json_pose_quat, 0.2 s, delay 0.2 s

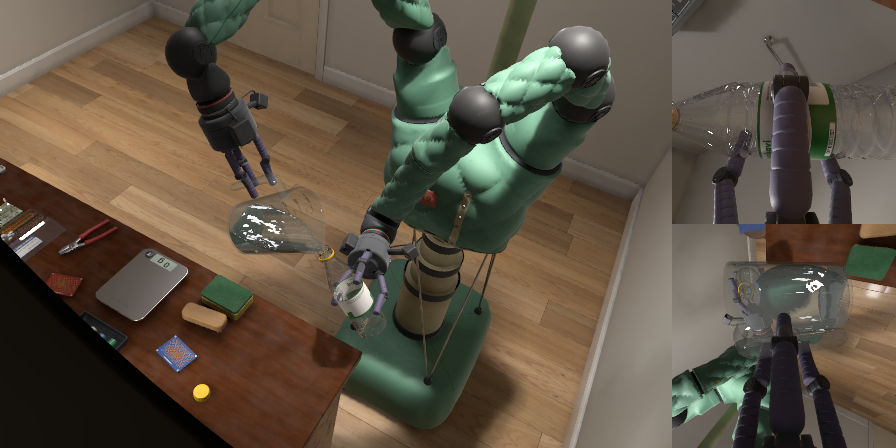R 552 -249 354, -5 46 -89, 59 -70 -40, 32. L 542 -36 163, 97 24 8, 5 11 -99, 82. Camera 1156 185 1034, -63 -29 -72, -49 87 8
{"right": {"position": [0.552, -0.249, 0.354], "rotation": [0.232, -0.922, -0.306, -0.051], "gripper": 0.032}, "left": {"position": [0.542, -0.036, 0.163], "rotation": [0.598, -0.513, 0.444, -0.426], "gripper": 0.082}}

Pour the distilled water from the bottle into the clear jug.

{"right": {"position": [0.552, -0.248, 0.357], "rotation": [0.229, -0.923, -0.307, -0.050], "gripper": 0.000}, "left": {"gripper": 0.073}}
